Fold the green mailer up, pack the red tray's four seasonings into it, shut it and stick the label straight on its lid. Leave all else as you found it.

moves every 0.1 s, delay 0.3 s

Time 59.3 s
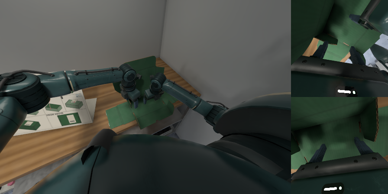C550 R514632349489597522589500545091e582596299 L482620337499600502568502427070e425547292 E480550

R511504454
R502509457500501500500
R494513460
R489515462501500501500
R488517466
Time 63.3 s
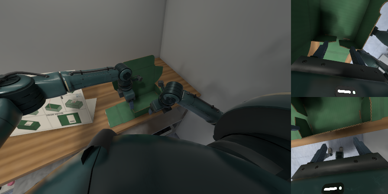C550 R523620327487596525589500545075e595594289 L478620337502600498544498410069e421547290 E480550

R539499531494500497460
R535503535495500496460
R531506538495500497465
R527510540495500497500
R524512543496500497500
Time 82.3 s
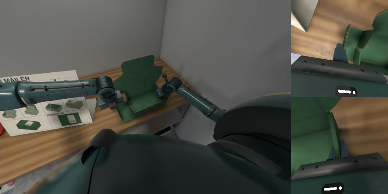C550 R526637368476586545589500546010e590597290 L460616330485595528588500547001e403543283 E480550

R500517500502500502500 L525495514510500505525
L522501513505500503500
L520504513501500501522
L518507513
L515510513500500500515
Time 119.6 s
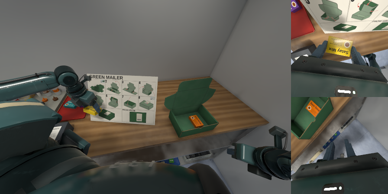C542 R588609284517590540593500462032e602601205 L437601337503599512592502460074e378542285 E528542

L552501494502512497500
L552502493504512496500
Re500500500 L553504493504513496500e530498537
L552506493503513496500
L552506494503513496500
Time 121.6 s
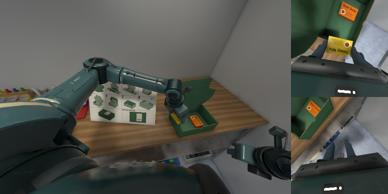C542 R588609284517590540593500462032e602601205 L554611332535593512534499406074e461549338 E528542

L548505509502506496500
L538503508502504496500
L527503506501503497500
L514501505
L504500502
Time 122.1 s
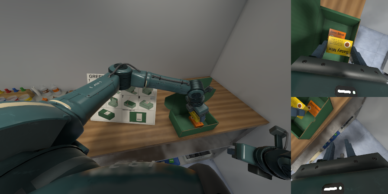C542 R588609284517590540593500462032e602601205 L578613336542590510524500403074e482552332 E528542

hold
hold
hold
hold
L499507506
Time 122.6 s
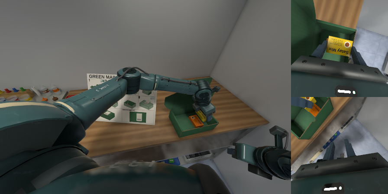C542 R588609284517590540593500462032e602601205 L584613337544589510522500403074e485553330 E528542

L497515511
L497524510
L498529506
L500527502
L500521501
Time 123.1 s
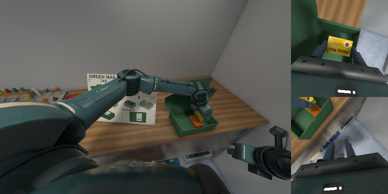C542 R588609284517590540593500462032e602601205 L583619340544589510523500403074e484557330 E528542

L500516500
L499513500500500500509
L500507500
hold
L500500500
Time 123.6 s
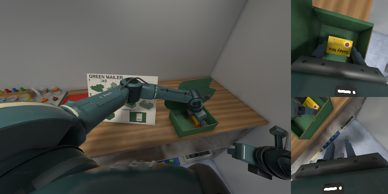C542 R588609284517590540593500462032e602601205 L583631341544589510523500403074e486563327 E528542

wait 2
L500498500
L500489500e499490503
L500477499
L501464497
L499457493500500500510
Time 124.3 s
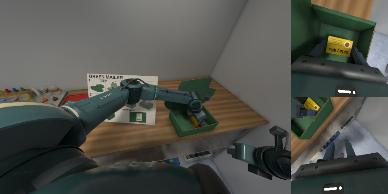C542 R588609284517590540593500462032e602601205 L583628341544589510523500403083e485562328 E528542

L483463490500498502500
L464477488499496503500
L453488489498496503500e461486515
L448494491498495504500
L447496491498495505500
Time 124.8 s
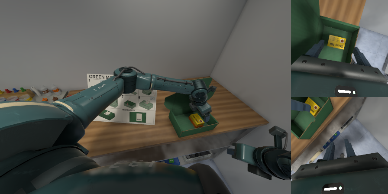C542 R588609284517590540593500462032e602601205 L573611336542590511526500403093e477552334 E528542

L447497490498495505500
L447497491498495504500
L446497491498495504500e458493501
L447497491498495505500e458491499
L447497491498495505500e458492496
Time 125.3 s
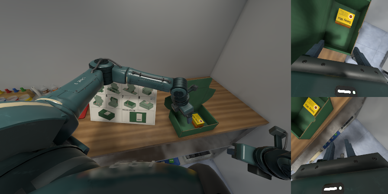C542 R588609284517590540593500462032e602601205 L547609332535593512534500406093e454548338 E528542

L446497493498495505500
L446496495498494505500
L446496498497493504500
L447495499497492504500
L447495501497491505500
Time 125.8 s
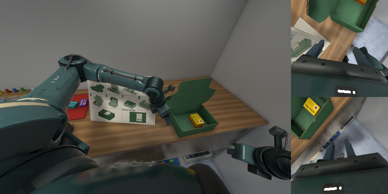C542 R588609284517590540593500462032e602601205 L518606328526596513543500410093e430544335 E528542

L447495503496490505500
L447495506496489504500
L447494507496489504500
L447494507497490504500
L448494507497490505500
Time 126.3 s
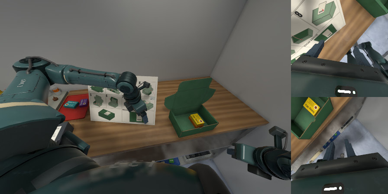C542 R588609284517590540593500462032e602601205 L486603330516598510560499420093e405542322 E528542

L448495507497489505500
L448497508497489504500
L447499507497490503500
L447500506498490503500e479502459
Re500501502 L447502506500490501500e481505457
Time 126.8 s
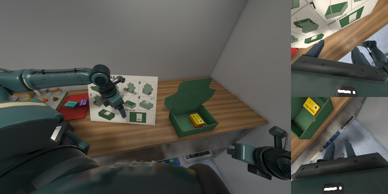C542 R588609284517590540593500462032e602601205 L460601334508599507574499432093e386542302 E528542

L447504506501489500500e484506455
L447506505501489500500
L448508505501490500500
L448509505502490500500
L448508506502490500500e496503470
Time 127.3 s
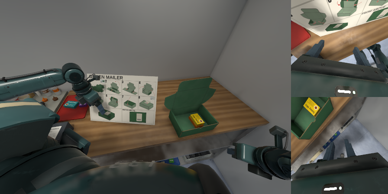C542 R588609284517590540593500462032e602601205 L431602338505600508585500448093e377544279 E528542

L448508507502490500500
L449508510502489499500
L450508514501489499500
L452507520502490500500e500502503
L454506527502493500500e501504512
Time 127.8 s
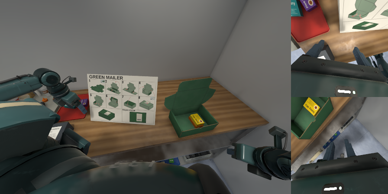C542 R588609284517590540593500462032e602601205 L403607342504599512594500465093e375544265 E528542

L457505531502495500500e502504520
L461504536503496500500
L465504540503496500500
L468504542503496501500
L470505543503496501500
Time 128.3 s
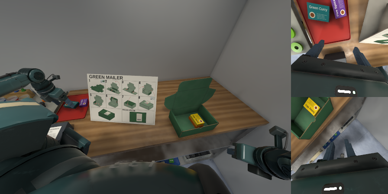C542 R588609284517590540593500462032e602601205 L379610357504599516598499478093e375545273 E528542

L473513539502496500500
L478522532502497500500
L487525519
L495523508
L500515501
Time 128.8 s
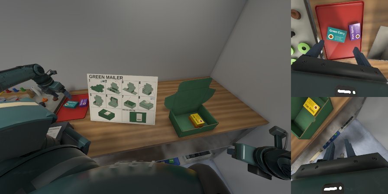C542 R588609284517590540593500462032e602601205 L363616377504598520599499485093e383543296 E528542

hold
L501501500
hold
L500502500500500500503
L501511500
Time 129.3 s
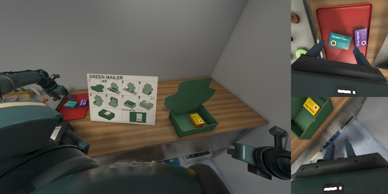C542 R588609284517590540593500462032e602601205 L362622379503598521599500485093e386544301 E528542

L502520499
L502523500
L501521500
L500520500500500501500
L500518500
L500511500
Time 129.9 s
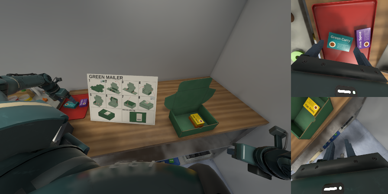C542 R588609284517590540593500462032e602601205 L363631379503598521599500485096e389545305 E528542

hold
hold
L500500500500500500497
L500500500
hold
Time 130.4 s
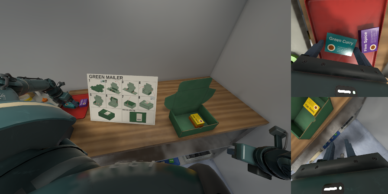C542 R588609284517590540593500462032e602601205 L363637379503598520599500485096e391547308 E528542

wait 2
L500500500500500500497
hold
L500500500500500500497
hold
L500500500500500500497
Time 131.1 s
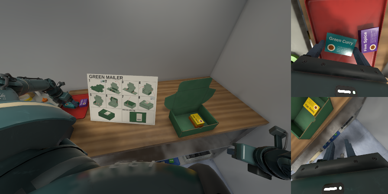C542 R588609284517590540593500462032e602601205 L363637379503598520599500485090e391547308 E528542

hold
L500500500500500500497
hold
hold
hold
hold
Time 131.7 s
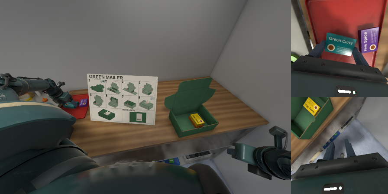C542 R588609284517590540593500462032e602601205 L363637379503598520599500485084e391547308 E528542

L500489500
L500476500
L501462499500500499500
L503453497
L510454487499501500500
L517461476499502500500
L524475466498503500500
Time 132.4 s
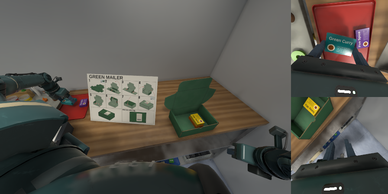C542 R588609284517590540593500462032e602601205 L363622378503598520599500485084e385544299 E528542

L530489459497504501500e486496456
L534496457497505501500e489494460
L537497458497505500500
L540497461497505499500
L544496466497505499500
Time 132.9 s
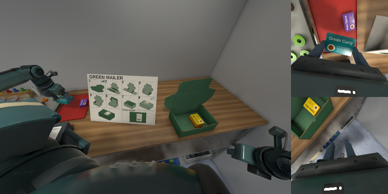C542 R588609284517590540593500462032e602601205 L377610360502598517598501479084e376543276 E528542

L548496471497507500500e499497486
L551494477497510500500e500498495
L553493483497511500500e500501505
L554493487497512500500
L554493492498511500500
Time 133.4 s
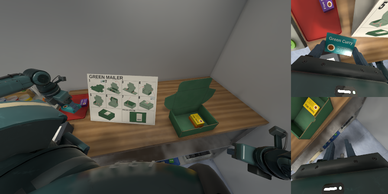C542 R588609284517590540593500462032e602601205 L400606343503599513595501468084e375540265 E528542

L555493494498511500500
L555493495498511500500
L555493495498511500500
L554494494498510500500
L554495494498510500500
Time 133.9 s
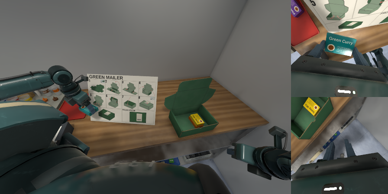C542 R588609284517590540593500462032e602601205 L429603338504600509586501449084e376540278 E528542

L555497494499511500500
L555500494500511499500
L554502493501511499500
L553503492501511498500
L554505493501511498500e537502542
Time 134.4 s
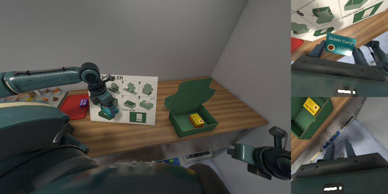C542 R588609284517590540593500462032e602601205 L459601334505600506574500433084e387542303 E528542

L554506493501510498500e542502540
L554506493502510498500e544504536
L553507493501511498500e549504532
L553507495501511498500
L554506497501511498500
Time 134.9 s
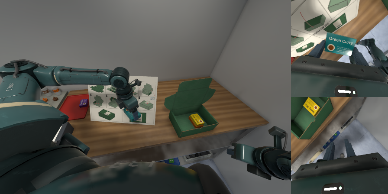C542 R588609284517590540593500462032e602601205 L488603330509599507559500419084e408544325 E528542

L554507498501510498500
L554507499501509498500
L554507501501508498500
L554508504501508497500
L554508506502508497500e548505502
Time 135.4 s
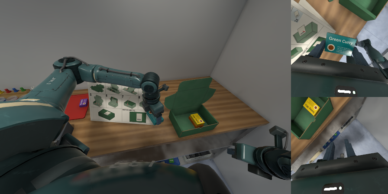C542 R588609284517590540593500462032e602601205 L518607328513599506542500409084e436547337 E528542

L553508506502508497500e547503499
L552507507501507497500
L549508507501507498500
L541506506501506498500
L530504504501504498500
